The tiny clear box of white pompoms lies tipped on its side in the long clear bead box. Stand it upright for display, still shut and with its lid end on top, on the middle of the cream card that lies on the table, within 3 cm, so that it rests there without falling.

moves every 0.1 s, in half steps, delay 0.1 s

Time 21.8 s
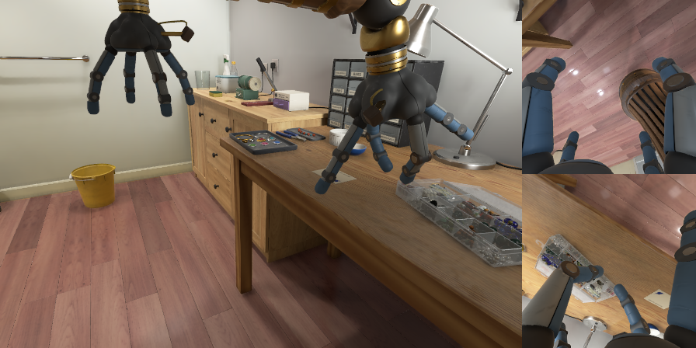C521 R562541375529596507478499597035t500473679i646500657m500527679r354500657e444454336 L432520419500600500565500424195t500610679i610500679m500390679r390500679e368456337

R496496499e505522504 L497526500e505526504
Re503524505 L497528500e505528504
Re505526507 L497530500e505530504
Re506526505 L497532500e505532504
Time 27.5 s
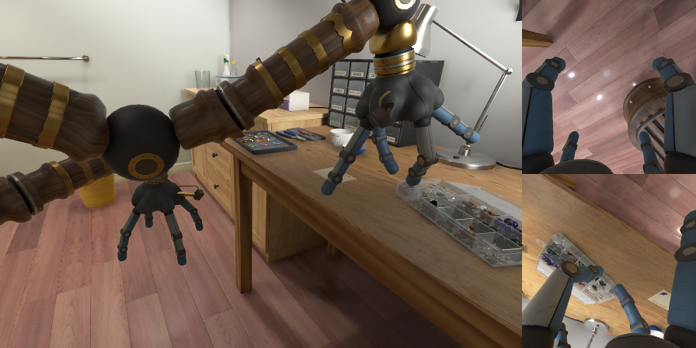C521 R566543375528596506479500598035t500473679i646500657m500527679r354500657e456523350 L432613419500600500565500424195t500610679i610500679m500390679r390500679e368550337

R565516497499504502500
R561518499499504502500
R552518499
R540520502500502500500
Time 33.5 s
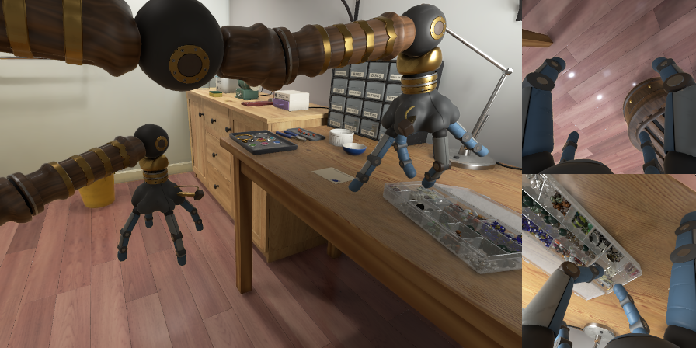C521 R583552394523597504484500599033t500474679i644500660m500526679r356500660e472491346 L432613419500600500565500424195t500610679i610500679m500390679r390500679e368550337

R494494498 L497502500
Re507490495 L497508500e505506504
Re507496498 L500514500e505514504
Re507502498 L500520500e505522504
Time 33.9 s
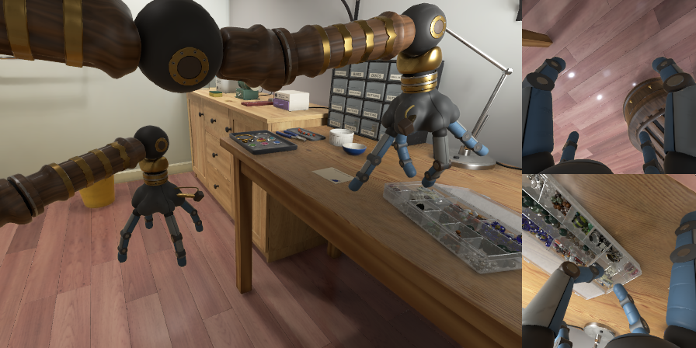C521 R583551393523597504484500599033t500474679i644500660m500526679r356500660e472491347 L432615419500600500565500424195t500610679i610500679m500390679r390500679e368550337

Re507504498 L497526500e505528504
Re508506496 L497532500e503534503
Re508508496 L498536499e503538503
Re509508495 L498538499e505540504
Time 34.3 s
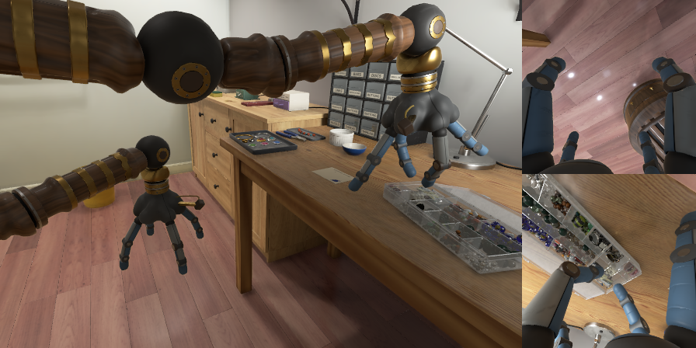C521 R583551394523597504484500599032t500474679i644500660m500526679r356500660e472495347 L432621419500600500565500424195t500610679i610500679m500390679r390500679e368557337

Re509506495 L497536500e505538504
Re509502495 L499534502e503534505
Re508500494 L500530500e503532505
Re508500494 L498526499e503528503
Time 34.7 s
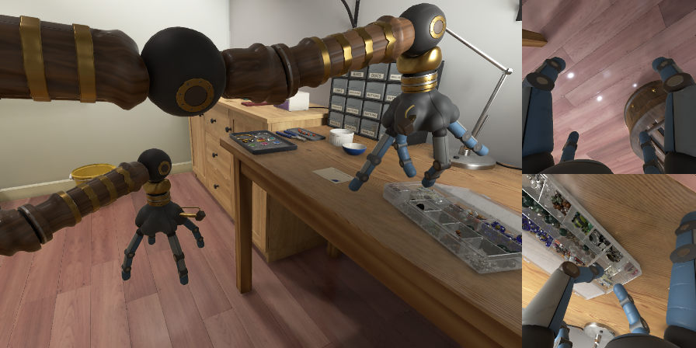C521 R583551393523597504484500599033t500474679i644500660m500526679r356500660e473499348 L432630419500600500565500424195t500610679i610500679m500390679r390500679e368565337

R496498499e508496494 L497518500e503520503
L497510500e505512504
hold
R493498499
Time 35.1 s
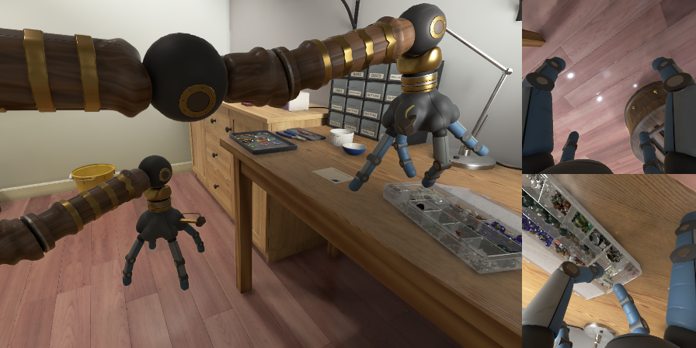C521 R583551394523597504484500599033t500474679i644500660m500526679r356500660e473501348 L432633419500600500565500424195t500610679i610500679m500390679r390500679e368570337

L500500500
hold
hold
R496502499t500503500i502500498m500497500r498500498
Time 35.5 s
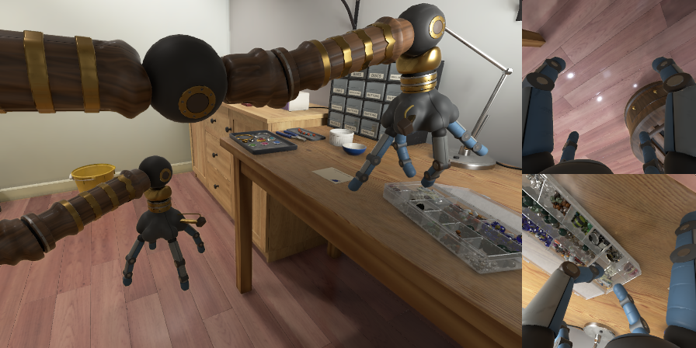C521 R583551394523597504484500599033t500474679i644500660m500526679r356500660e473501348 L432633419500600500565500424195t500610679i610500679m500390679r390500679e368570337

R497506500500498500500t500507497i501500499m500491496r499500499
R499512502t500502500i502500498m500498500r498500498
R500514503501496498500t500506497i502500498m500491496r498500498
R499516502t500512493i499500501m500482490r501500501
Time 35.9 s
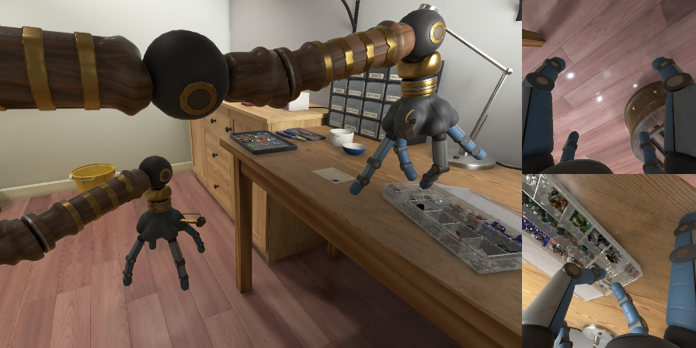C521 R584554394523597504483500598023t500478678i642500661m500521677r358500661e474500347 L432633419500600500565500424195t500610679i610500679m500390679r390500679e368570337

R498514499t500501499i503500497m500498499r497500497
R496512499t500504498i501500499m500494497r499500499
R494512498t500491506i505500496m500513508r495500496
R494510498t500494504
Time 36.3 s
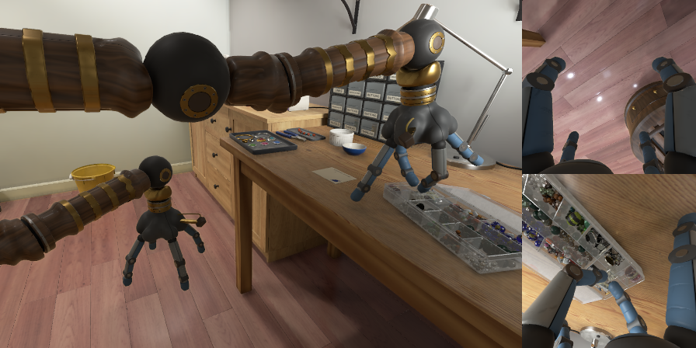C521 R584557395523597505481500598008t500484675i641500662m500512673r359500662e474501346 L432633419500600500565500424195t500610679i610500679m500390679r390500679e368570337

R494506498m500510505
hold
hold
R493496496
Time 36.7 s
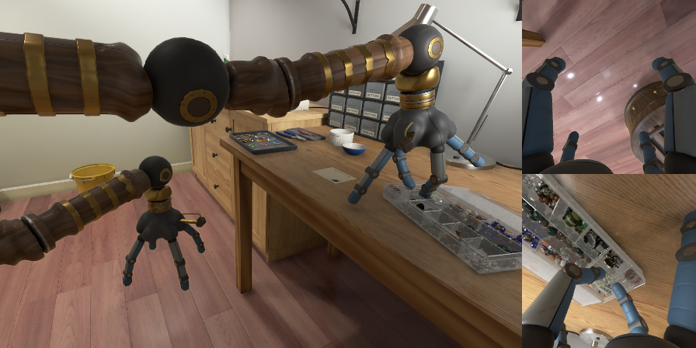C521 R584559395523597505481500598025t500477679i646500658m500523679r354500658e474502346 L432633419500600500565500424195t500610679i610500679m500390679r390500679e368570337

R488498495
R487498494
R484498494
R485498496
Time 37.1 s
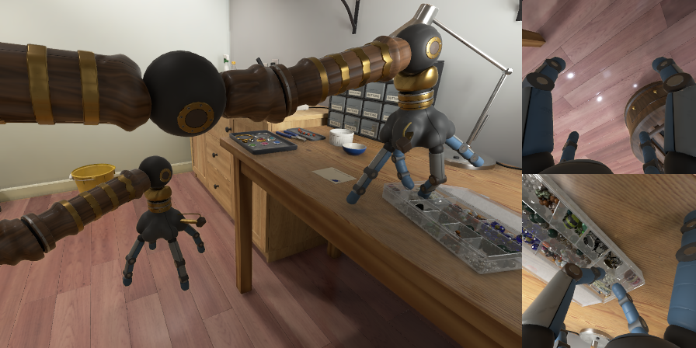C521 R583559394523597505481499598026t500477679i646500657m499523679r354500658e473506347 L432633419500600500565500424195t500610679i610500679m500390679r390500679e368570337

R488498495
hold
hold
R497496497
